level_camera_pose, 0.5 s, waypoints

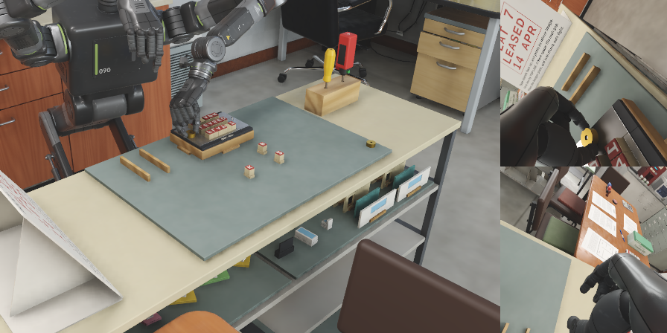R -196 470 1192, 0 100 0, 54 0 -84, 21, tips 15 22 124, 15 72 126, 6 43 74, -10 40 66, -22 39 60. L -127 729 1364, 23 94 -25, 73 0 68, 9, tips 16 -30 124, 16 -63 125, 6 -44 63, -10 -41 56, -22 -41 51. Base. Camera 793, 2 52 85, 100 -4 0
R451618548500600500554500416021t500500500i500500500m500500500r500500500l500500500 L468682591523594475573500568009t500500500i500500500m500500500r500500500l500500500 B500500500

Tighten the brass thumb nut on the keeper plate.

R451618548500600500554500416022m500500499 L469682591503594466600500508000t502480494i503517494r500498499
